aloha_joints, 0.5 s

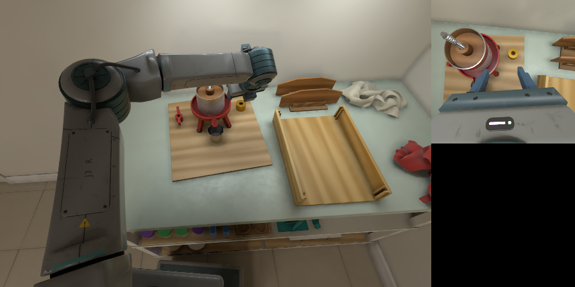R joints -22 77 -78 91 -71 -77 -93, 701 -159 955, 49 17 -86, 33 -94 0, 64. Torso joints 584. Camera 151 -135 1470, 56 7 -83, 7 -100 -4
[-0.376, 1.344, -1.354, 1.580, -1.247, -1.349, -1.615, 0.58, 0.584]

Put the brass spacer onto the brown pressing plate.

[-0.088, 1.494, -1.268, 1.128, -1.212, -1.430, -1.798, 0.58, 0.584]
